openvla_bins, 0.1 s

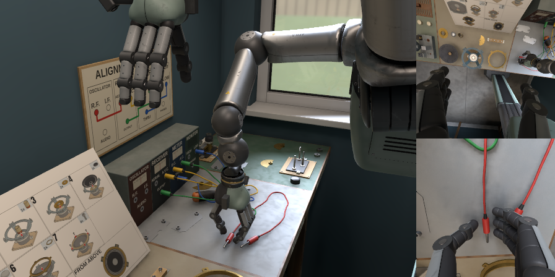R 63 249 1003, 0 93 37, 92 15 -37, 27, tips 0 -23 145, 23 21 147, 0 21 147, -23 21 147. L -65 -84 563, 0 93 37, 36 -34 87, 126, tips 0 76 145, 23 -74 147, 0 -74 147, -23 -74 147. Base. Camera 622, 0 -93 -37

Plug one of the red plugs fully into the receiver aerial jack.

128 130 129 128 128 128 53 128 128 128 128 128 128 128 128 128 128 128 128 128 128 128 128 128 128 255 128 128 128 128 128 128 128 128 128 128 128 128 128 128 128
